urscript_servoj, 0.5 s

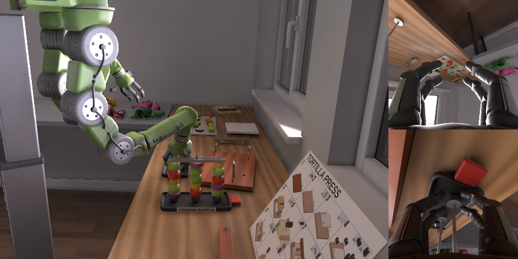R joints -13 -11 31 86 158 121 -18, 443 -31 33, 4 34 -94, -99 12 0, 28, tips 18 -22 147, 18 22 147, -18 22 146, -18 -22 147. L joints 38 -17 43 114 147 130 27, 453 412 246, 59 16 -79, -26 97 1, 44, tips 18 30 146, 18 -30 147, -18 -30 147, -18 30 147. Torso joints 746. Base. Camera -172 -1147 585, 51 81 -29, 85 -52 2
servoj([-0.2242, -0.2000, 0.5474, 1.4947, 2.7490, 2.1192, -0.3129]) # right
rq_move(199) # right
set_thumb([0.018, -0.022, 0.147]) # right
set_index([0.018, 0.022, 0.147]) # right
set_middle([-0.018, 0.022, 0.146]) # right
set_ring([-0.018, -0.022, 0.147]) # right
servoj([0.6619, -0.2932, 0.7458, 1.9836, 2.5624, 2.2736, 0.4786]) # left
rq_move(166) # left
set_thumb([0.018, 0.030, 0.146]) # left
set_index([0.018, -0.030, 0.147]) # left
set_middle([-0.018, -0.030, 0.147]) # left
set_ring([-0.018, 0.030, 0.147]) # left
set_torso([0.746])
set_base([0.000, 0.000, 0.0000])

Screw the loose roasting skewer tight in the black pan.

servoj([-0.2482, -0.0046, 0.6658, 1.0787, 2.5132, 2.4527, -1.3948]) # right
set_index([0.018, 0.022, 0.146]) # right
set_ring([-0.018, -0.023, 0.147]) # right
servoj([0.6639, -0.2958, 0.7468, 1.9863, 2.5631, 2.2750, 0.4769]) # left
set_thumb([0.019, 0.030, 0.146]) # left
set_middle([-0.018, -0.030, 0.146]) # left
set_ring([-0.018, 0.031, 0.146]) # left
set_base([0.000, 0.000, -0.0003])
